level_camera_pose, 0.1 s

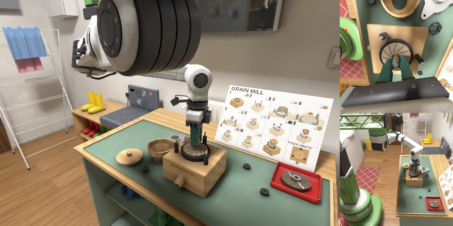R 85 351 586, 0 100 0, 40 0 92, 25. Camera 516, -1 38 92, 100 3 0
R521588397500600500540500592025

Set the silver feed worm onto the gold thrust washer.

R521588396500600500579500562017
